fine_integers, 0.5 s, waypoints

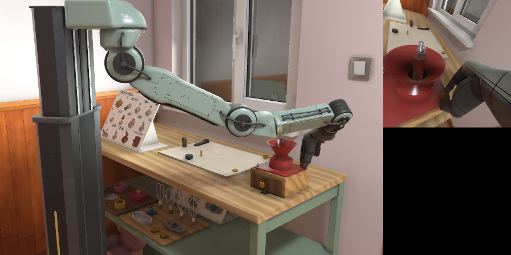R 662 319 103, -24 -4 -97, -14 99 -1, 7, tips 19 37 148, 21 75 149, 8 52 84, -13 49 74. Base. Camera 514 -1148 573, -19 95 -23, 98 19 0
66212,31944,10273,1981,-28920,418,737,1946,3724,14817,2087,7509,14929,821,5232,8376,-1330,4881,7434,0,0,0

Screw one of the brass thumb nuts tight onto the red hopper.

66169,32000,10248,-1075,-28950,61,0,2181,6476,13831,2513,5011,13956,837,5236,7658,-1332,5013,6888,-3,0,1
